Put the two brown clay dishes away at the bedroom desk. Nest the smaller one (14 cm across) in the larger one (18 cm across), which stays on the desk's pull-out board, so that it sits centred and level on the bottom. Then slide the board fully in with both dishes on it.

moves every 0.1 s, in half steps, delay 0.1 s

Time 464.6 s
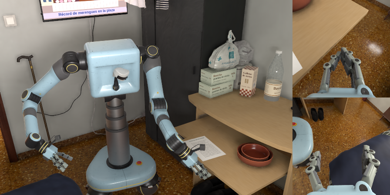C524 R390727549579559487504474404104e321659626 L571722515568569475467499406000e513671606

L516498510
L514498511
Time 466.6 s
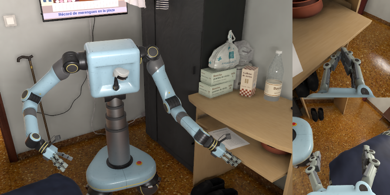C524 R390727549580559487504474404104e321659626 L617723542581555477474499404000e536678625

L530500518
L521500514
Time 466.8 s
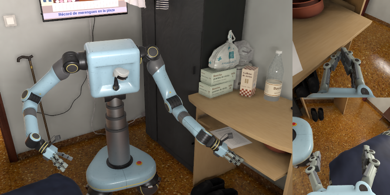C524 R390727549580559487504474404104e321659626 L620723544582553478475499403000e538677626

L516500510
L514500511
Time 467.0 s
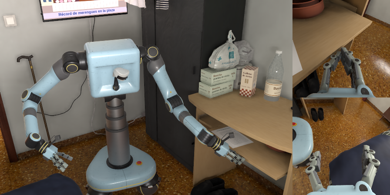C524 R390727549580559487504474404104e321659626 L622723545582553478475499403000e539677627

L514500511
L514500509
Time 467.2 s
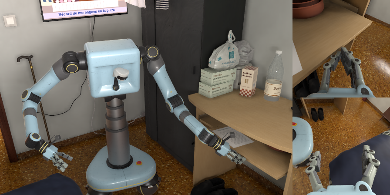C524 R389727549580559487504474404104e321659626 L623723546582553478475499403000e540677628

L514500509
hold
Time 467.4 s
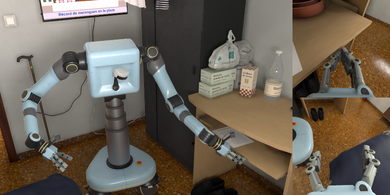C524 R389727549580559487503474404104e321659626 L623723546582553478474499403000e540677628

L514500511
hold
